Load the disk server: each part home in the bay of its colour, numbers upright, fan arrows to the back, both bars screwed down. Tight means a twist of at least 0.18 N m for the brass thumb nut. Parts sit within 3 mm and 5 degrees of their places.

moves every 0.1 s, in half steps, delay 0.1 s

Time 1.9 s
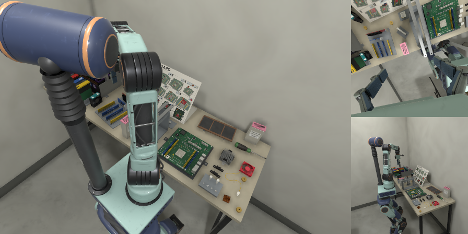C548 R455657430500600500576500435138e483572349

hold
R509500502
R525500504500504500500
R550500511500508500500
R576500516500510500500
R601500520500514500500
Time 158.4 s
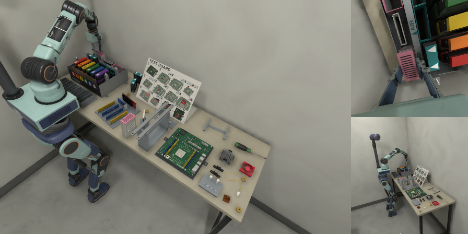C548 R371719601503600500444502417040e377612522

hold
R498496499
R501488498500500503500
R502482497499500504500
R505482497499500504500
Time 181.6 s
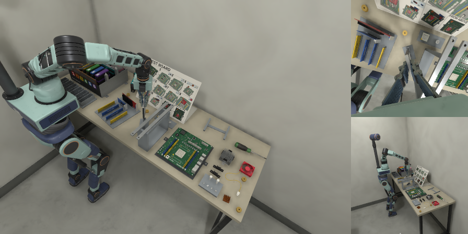C548 R472702460501600501600499498008e418594402

R461418563502534501500
R448440583502540501500
R441460598499542502500e485456565
R436476605499544502500e491466569
R434490603502548501500e492470572
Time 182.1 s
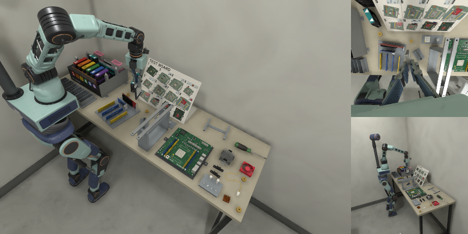C548 R460681479501600501594499465008e409579414

R433496605502552501500e492474575
R433500605502552501500e494480576
R434502603502552501500e494486576
R434500603502554501500e494490576
R433498605502556501500e495496578
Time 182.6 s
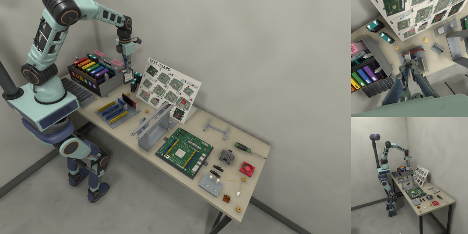C548 R442680507501600500567499426008e407573436

R435500606502556501500e494500579
R434500603502556501500e494506579
R433500605503556500500e496510580
R432500607501554498500e494514582
R433500605500552500500
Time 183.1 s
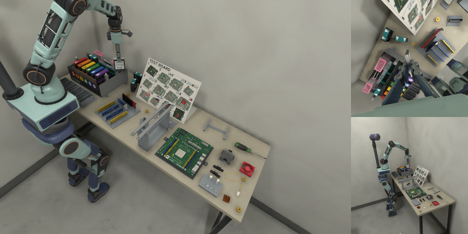C548 R424680536501600500520500402008e406574459

R434500603502552501500
R432500607502550501500
R433500602503546500500e480532584
R434500603503544500500e478538584
R436504602503540500500e472542585
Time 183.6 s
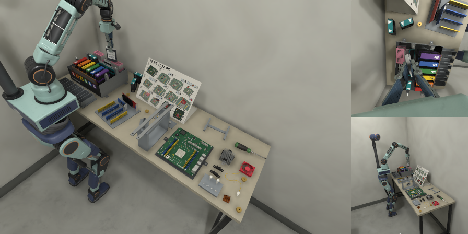C548 R405680565500600499473499404008e402581483

R444516588500532500500e472544575
R454530568501526498500e476542563
R472546542503520500500
R488554521503512500500
R499544504502506501500
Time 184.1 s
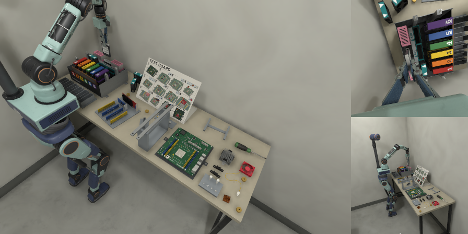C548 R391687586501600499446500416008e395593503

R500528500
R501514498
hold
hold
hold
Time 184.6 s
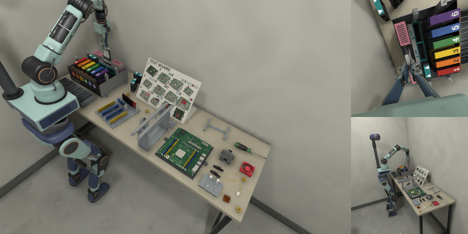C548 R391694587500600500444500417008e395595505

hold
R502506501500500497500
R503514500
R500522500500500497500
R500526500
R500526500
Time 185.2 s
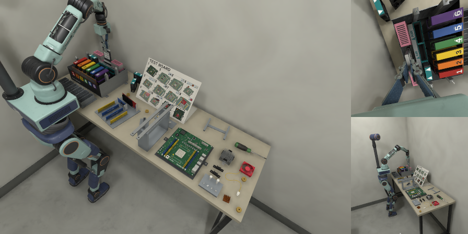C548 R391697587502600499444501417008e395596505

R501528498
R500534500
R500542500
R500546500
R500546500e510524513
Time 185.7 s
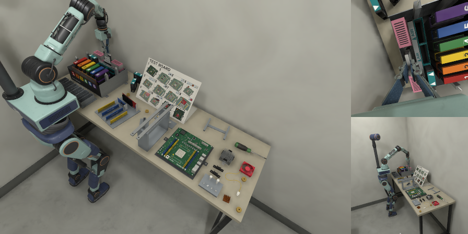C548 R392707587502600499444501417008e395600508

R500538500
R500530500
R500520500
R500516500
R500514500
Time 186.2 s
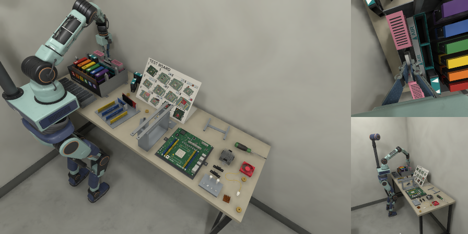C548 R391715587502600499444501417008e397604510

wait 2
R500510500
R500506500
R500502500
R500500500500500500510
hold
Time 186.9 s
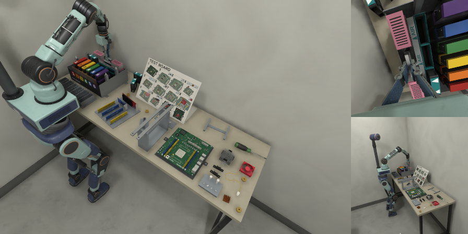C548 R391715587502600499444501417008e397604510

hold
hold
hold
hold
R500484500
R500466500
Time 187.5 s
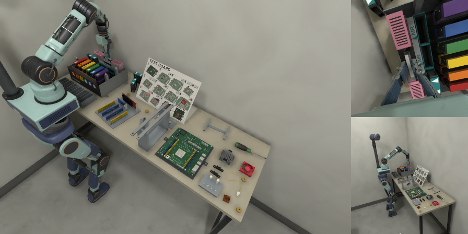C548 R391715587502600499444501417018e396604510

R501444498500498500500
R505434497500494500523
R518442486500482500500e515474471
R538458471499466502500
R565480452499446502500
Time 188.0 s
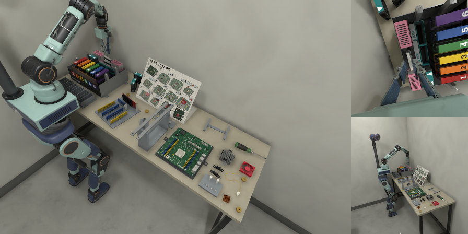C548 R393701586502600500449501414026e397597505

R581494439497428500500
R587502431498416499500e561492436
R590506431499408502500e566500432
R590510431499406502500e565508434
R585516434497406500500e561514436
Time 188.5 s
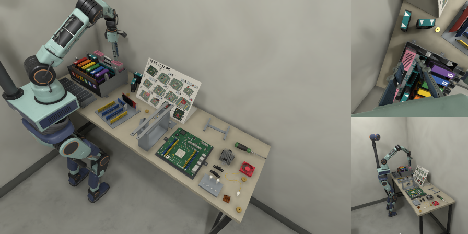C548 R415699569502600500517500401041e412594489

R585524434497404500500e558522439
R586530435499406502500e555528439
R581544436499412502500e554538443
R566556448500424500500e549546457
R546566465498440499500e538548477
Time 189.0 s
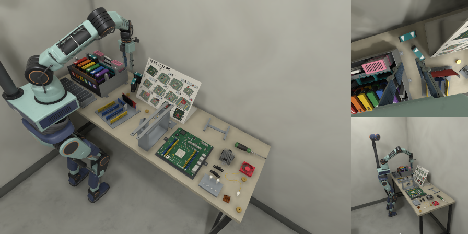C548 R438707551500600501587500450041e428600472

R526568480498456499500
R512552491498476499500
R504530498
R500514500
R500506500500500500500
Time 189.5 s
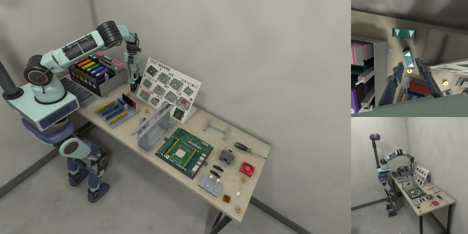C548 R445721546500600500599500483042e435610469

hold
hold
hold
R499512502
R497526500
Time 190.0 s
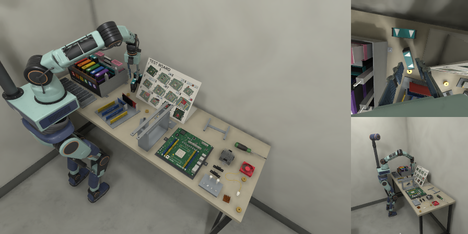C548 R445722546500600500599500483042e435611469

R497538500
R499544502
R500540500
R499526502
R498512499e506514499
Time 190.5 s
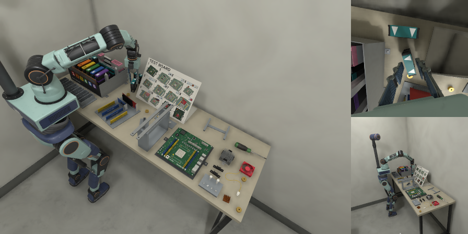C548 R445732546500600500599500483042e436616472

Re505510497
hold
R500500500500498500473
R500500500
hold
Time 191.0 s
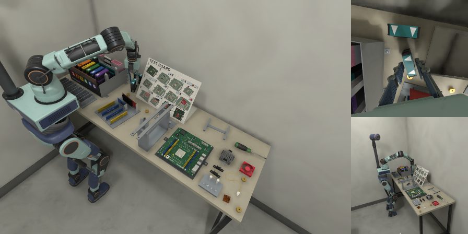C548 R445733546500600500599500484034e437617472

hold
hold
hold
hold
hold
R500484500
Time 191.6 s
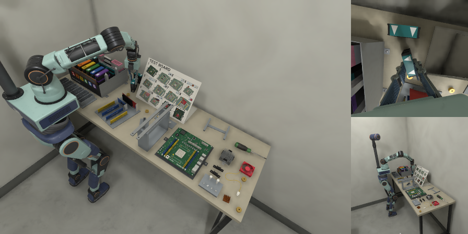C548 R445733546500600500599500484024e437617472

R500464500
R500436500
R500414500
R500392500499504502500e483448476
R498380503499510502500e477446477
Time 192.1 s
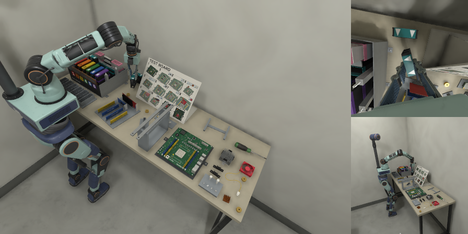C548 R445720546500600500599500484024e434609469

R485382509499530502500e466440489
R468392515500554500500e457438500
R447416525500564500500
R433438531499568502500
R426460533499570502500
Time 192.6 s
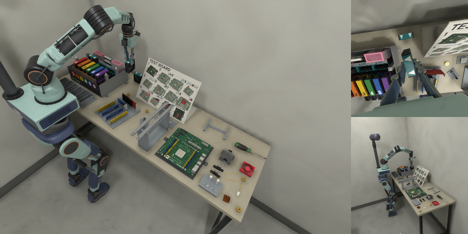C548 R438691549500600500587500450024e425593467

R426474533500568500500
R423484534500570500500e459474534
R424490535500570500500e461482533
R424496535500570500500e459484536
R423500534500568500500
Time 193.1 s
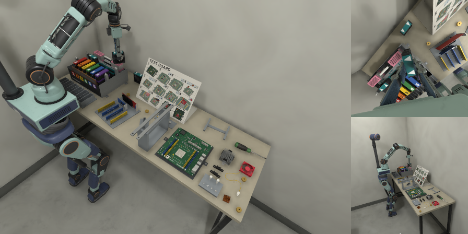C548 R417684558500600500537500407024e412585476

R422502535502568501500
R418504537502570501500
R415508537500568500500e454498543
R414512539500564500500e457504545
R424522535500554500500e464510543
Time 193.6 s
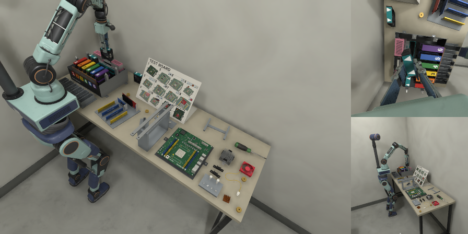C548 R395685568500600500473500404024e399582487

R445530525500538500500
R469530514502522501500
R489524504503510500500
hold
R500502500
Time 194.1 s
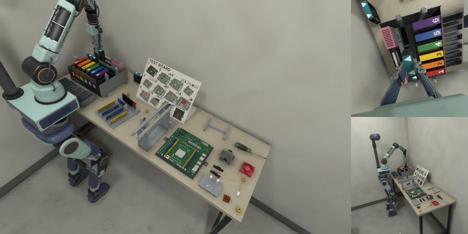C548 R382692574500600500445500417024e393585496

hold
hold
hold
R503510500497502500500
R504522501
R503538502
